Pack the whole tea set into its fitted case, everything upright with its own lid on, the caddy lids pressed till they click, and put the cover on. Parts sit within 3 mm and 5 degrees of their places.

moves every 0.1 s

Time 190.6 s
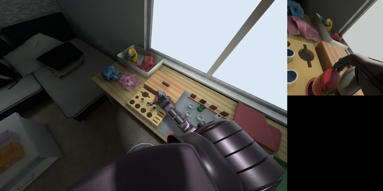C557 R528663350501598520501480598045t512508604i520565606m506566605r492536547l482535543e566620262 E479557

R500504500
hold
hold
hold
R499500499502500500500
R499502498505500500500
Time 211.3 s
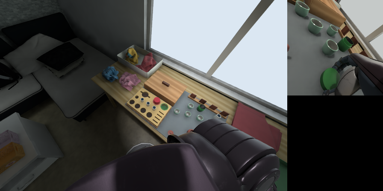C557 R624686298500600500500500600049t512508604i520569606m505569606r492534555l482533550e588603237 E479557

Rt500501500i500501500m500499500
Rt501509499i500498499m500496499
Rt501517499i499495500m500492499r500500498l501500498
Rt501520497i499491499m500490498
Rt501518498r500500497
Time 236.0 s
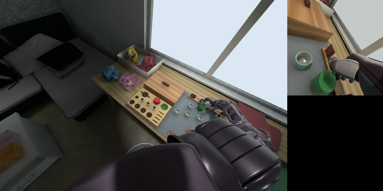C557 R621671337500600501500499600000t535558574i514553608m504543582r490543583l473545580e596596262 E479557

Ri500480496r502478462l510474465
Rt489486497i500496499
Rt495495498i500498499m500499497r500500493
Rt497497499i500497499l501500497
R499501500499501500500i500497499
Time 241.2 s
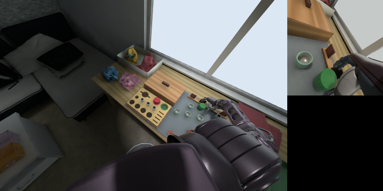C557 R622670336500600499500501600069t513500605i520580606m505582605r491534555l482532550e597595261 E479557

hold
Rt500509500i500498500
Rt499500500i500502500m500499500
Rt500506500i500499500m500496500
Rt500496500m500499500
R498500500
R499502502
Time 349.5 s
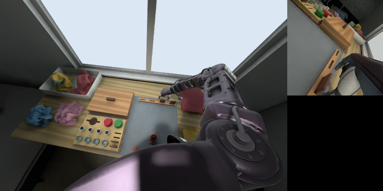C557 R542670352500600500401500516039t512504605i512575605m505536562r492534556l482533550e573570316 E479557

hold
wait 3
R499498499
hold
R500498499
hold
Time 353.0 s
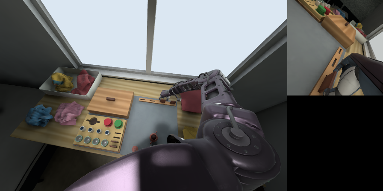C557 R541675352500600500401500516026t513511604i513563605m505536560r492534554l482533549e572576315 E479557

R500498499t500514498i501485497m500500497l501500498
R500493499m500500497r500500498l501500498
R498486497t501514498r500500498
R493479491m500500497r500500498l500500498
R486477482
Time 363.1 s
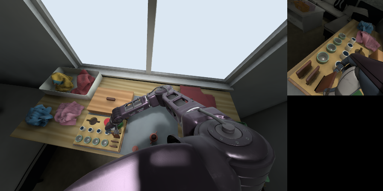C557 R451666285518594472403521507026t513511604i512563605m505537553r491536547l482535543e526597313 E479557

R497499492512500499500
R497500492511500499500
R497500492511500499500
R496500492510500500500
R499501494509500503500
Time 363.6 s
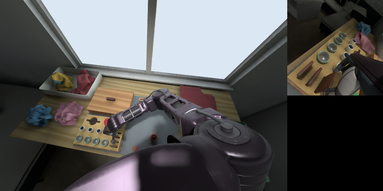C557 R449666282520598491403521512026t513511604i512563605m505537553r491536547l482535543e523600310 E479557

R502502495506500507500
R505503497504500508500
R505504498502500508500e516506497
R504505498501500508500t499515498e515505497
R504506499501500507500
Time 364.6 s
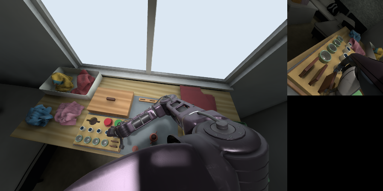C557 R452671280501600498401501513026t512511604i512562605m505537553r491536547l482535543e533606305 E479557

hold
hold
Rt500511499i501490499
Rt500504500i500497500
Rt500499500i500501500
Rt500496500i500503500
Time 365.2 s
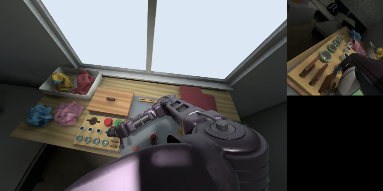C557 R452671280501600498401501513028t512510605i512564605m505537553r491536547l482535543e533606305 E479557

Rt500495500i500504500
R499498499t500491500i500511500m500499504r500498502l500498502
R499493499501500500500t500495500i500509500m500499506r500499502l500499502
R501488500t500498500m500499507r500498505l500498505
R508485505501500501500m500500505r500499503
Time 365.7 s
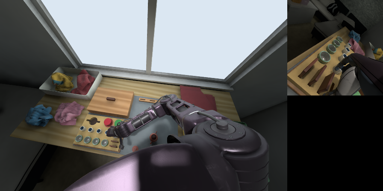C557 R452668280501600499401501513040t512503605i512574605m505536558r492535550l482534545e534605306 E479557

R517485511m500500504l500500502
R530489518r500500502l501500501
R540493525l501500501e540480514
R547496529e546475513
R549496531r500500502l500500501
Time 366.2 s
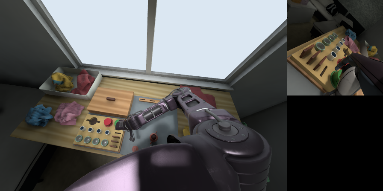C557 R468663290500600500401500513040t512503605i512575605m505536562r492534553l482533549e550597311 E479557

R549497531l500500501
R549497530l500500501
R549498530500501499500r500500501
R549498530
R549498531
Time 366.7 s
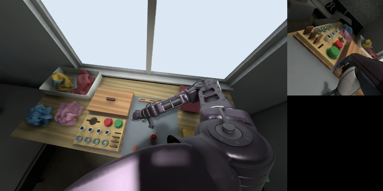C557 R492662305500600500401500514040t512503605i512575605m505536562r492534555l482533550e572583312 E479557

R549498532
R549499531
R549499531
R549500530
R548500531
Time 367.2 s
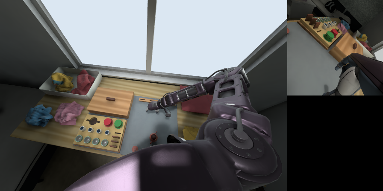C557 R517662321500600500401500514040t512503605i512575605m505536562r492534555l482533550e582567311 E479557

R546501530500501500500
R543501528
R544502527
R547502527
R549503528e510505490
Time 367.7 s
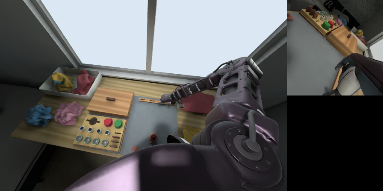C557 R540662335499600500401499515040t512503605i512575605m505536562r492534555l482533550e584560312 E479557

R549504530e508512490
R547506529500501499500e505519491
R540509525e498523495
R529512518e494525497
R516514510e493524497
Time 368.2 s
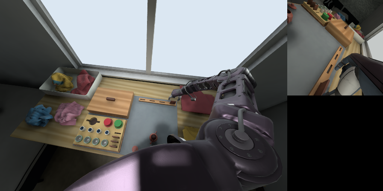C557 R561666348500600499401500515040t512503605i512575605m505536562r492534555l482533550e584569309 E479557

R506511503
hold
hold
hold
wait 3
R499498500
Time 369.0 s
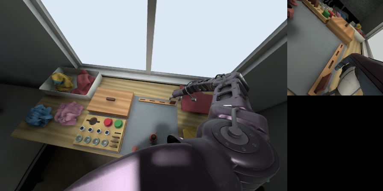C557 R563669349500600500401500515040t512503605i512575605m505536562r492534555l482533550e583573308 E479557

hold
R499499499
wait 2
R499500499
R498502498
R498504498500501500500
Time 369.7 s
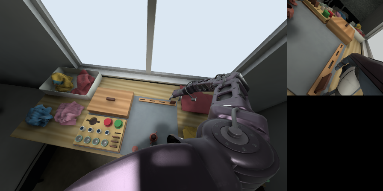C557 R563669349500600500401500515040t512503605i512575605m505536562r492534555l482533550e583573308 E479557

R498505498
R499505498
R499505499501501500500
R499505499
R499506499
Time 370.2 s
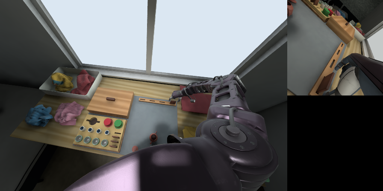C557 R563672349500600500401500517040t512503605i512575605m505536562r492534555l482533550e582575308 E479557

R499506499
R499505499
R499504499
hold
hold
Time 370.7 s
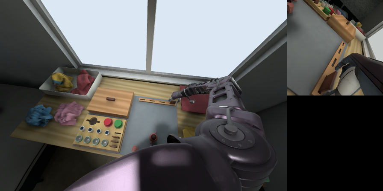C557 R562675349500600500401500517040t512503605i512575605m505536562r492534555l482533550e580578308 E479557

hold
R500499499t500504500i500495500
hold
hold
Rt500503500i500495500
Rt500503500i500495500
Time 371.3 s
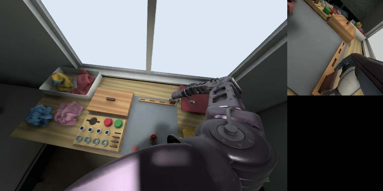C557 R563675349500600500401500517033t512507605i512569605m505536562r492534555l482533550e580578308 E479557

Rt500503500i500495500
Rt500504500i500495500
Rt500504500i500495500
Rt501500500i500499500
Rt501505499i501494499
Rt501510499i502489498m500500498r500500498l500500498
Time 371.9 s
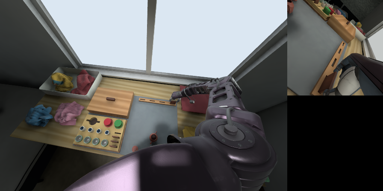C557 R563675349500600500401500517028t513510604i512564605m505536562r492534555l482533550e580578308 E479557

Rt501514498i502486497m500500497l501500498
R499497499r500500498
R498492499499500499500t500515498i501486497m500500497r500500498l501501498
R496486498m500500497r500500498
R491480493r500500498l500500498
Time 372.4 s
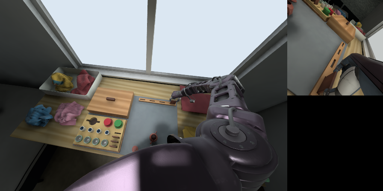C557 R562672348501600500401501517026t512511604i513563605m505536558r492534552l483534547e582575308 E479557

R484478486t501515498m500500497r500500498l500500498
R472481476
R462485469m500500498r500500498l500500498
R456489465500499500500
R454491465m500501498r500501498l500501498
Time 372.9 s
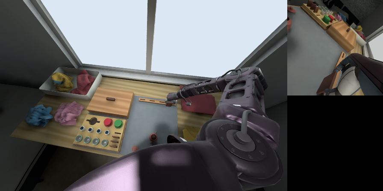C557 R548664337501600500401501517026t512511604i512563605m505536555r492534549l482533544e589564306 E479557

R453492465
R452493466
R452494467
R451494468r499501499
R451494469
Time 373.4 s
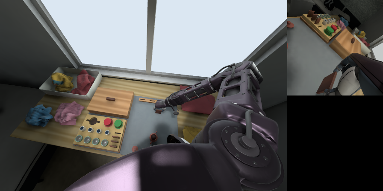C557 R525661321501600500401501516026t512511604i512563605m505537553r492535548l482535543e584562311 E479557

R450495470498499500500
R449495473494499499500
R448496477490499498500
R448496480487499498500
R448497481486499497500
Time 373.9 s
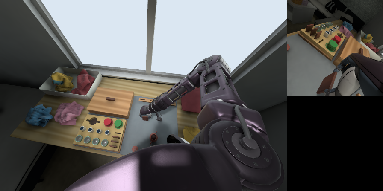C557 R500659308504599488401505515026t512511604i512563605m505537553r491536547l482535543e564564323 E479557

R447497482487499497500
R446499482487499497500
R445499483487499498500
R446500484487498498500
R446502485487498498500
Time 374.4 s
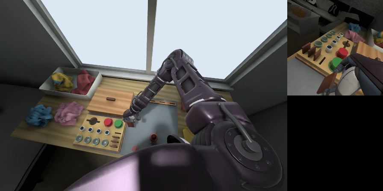C557 R474658299509593465401513510026t512511604i512563605m505537553r491536547l482535543e531563328 E479557

R447504486488498498500
R457506489489498498500e453507487
R467508492490498498500e468514487
R477511495492499498500e478517488
R485512496e486516491
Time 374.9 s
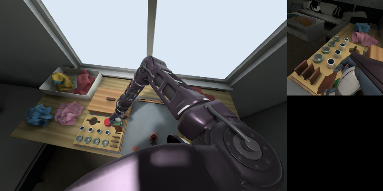C557 R454662294514585449402518504026t512511604i512563605m505537553r491536547l482535543e508566323 E479557

R492510497e495513495
R497506498500500500500e500508498
hold
hold
R500500499
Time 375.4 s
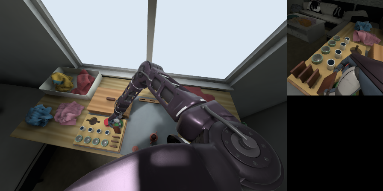C557 R452664294514584448402518504026t512511604i512563605m505537553r491536547l482535543e507569321 E479557

hold
hold
R500500499
R500501499
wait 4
Re505503501
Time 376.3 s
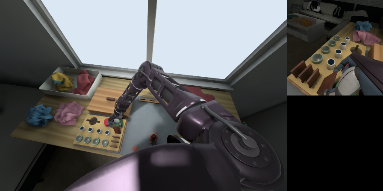C557 R453665294514584448402518504026t512511604i512563605m505537553r491536547l482535543e507570321 E479557

Re510506502
Re512508502
Re511508501
Re511509501
Re512509501
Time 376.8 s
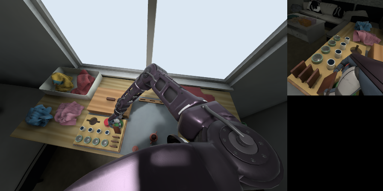C557 R453665294514584448402518504026t512511604i512563605m505537553r491536547l482535543e512573322 E479557

Re513511500
Re514512499
R500500499e516515498
Re517517497
Re518519496
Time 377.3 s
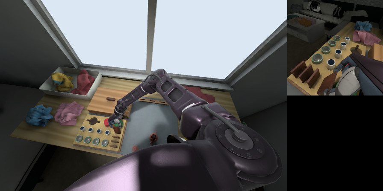C557 R452665294514584448402518504026t512511604i512563605m505537553r491536547l482535543e519580321 E479557

R500500499t503515498e518521494
Re513516495
hold
hold
Rt500515498
hold
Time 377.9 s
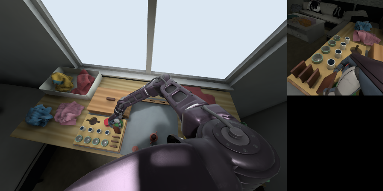C557 R453665294514584448402518504026t514511604i512563605m505537553r491536547l482535543e524586320 E479557

hold
Re495494502
Re488485505
Re483480506
Re483481505
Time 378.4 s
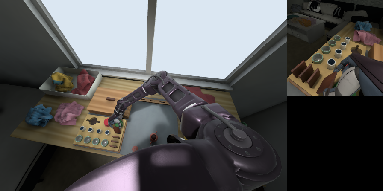C557 R452665294514584448402518504026t513511604i512563605m505537553r491536547l482535543e520582321 E479557

Re484483503
Re485485502
Re486487501
Rt499515498e487489500
Re489489500
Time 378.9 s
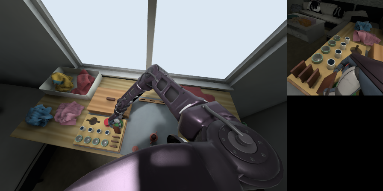C557 R453665294514584448402518504026t513511604i512563605m505537553r491536547l482535543e513574322 E479557

Re489491499
Re490491499
hold
hold
hold
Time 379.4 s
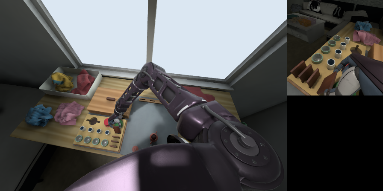C557 R453665294514584448402518504026t511511604i512563605m505537553r491536547l482535543e509571322 E479557

R500499499501500500500
R501497497505501501500
R501494494509501502500
R502492492512502503500t502514498i502486498
R501492492513502503500
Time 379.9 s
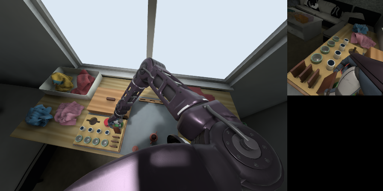C557 R453663292510591459401515508026t512511604i513563605m505537553r491536547l482535543e509567323 E479557

R502494492513501503500
R501495492511501502500
R501497495507501501500
hold
hold
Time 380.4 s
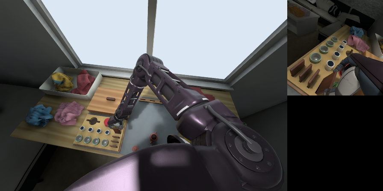C557 R454661291507595471401511511026t512511604i513563606m505537553r491536547l482535543e505562323 E479557

hold
Re507504502
Re512509503
Re516510504
R500500499e516512503
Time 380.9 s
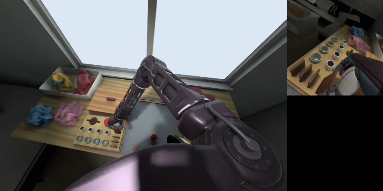C557 R454661291508595471401511511026t512511604i513563606m505537553r491536547l482535543e509565323 E479557

R500500499501500501500e518514503
Re518515502
Re519517501
Re521519500
Re523523498
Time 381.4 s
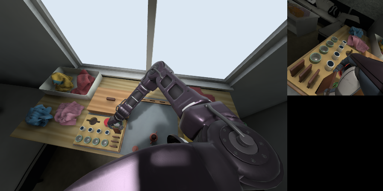C557 R453661291507596471401510511026t512511604i513563606m505537553r491536547l482535543e518573324 E479557

Re525526495
R499500498e527530492
Re527534488
Re527537483
Re525538479
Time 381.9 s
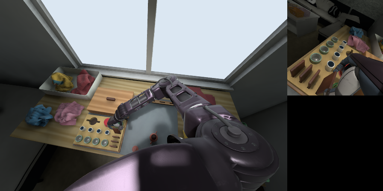C557 R453661290507596471401510511026t512511604i513563606m505537553r491536547l482535543e531588319 E479557

R500500499500500500500e522538475
R500500499t502515498e515529479
R500500500e507514489
Re501504497
hold
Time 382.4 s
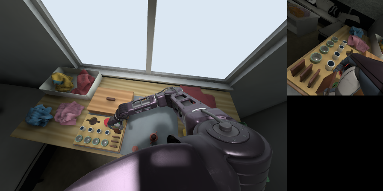C557 R454661291507595471401510511026t513511604i513563606m505537553r491536547l482535543e537599312 E479557

hold
hold
R499501500498499499500
R498503502494499498500
R498505504491499498500
R498505505489499498500
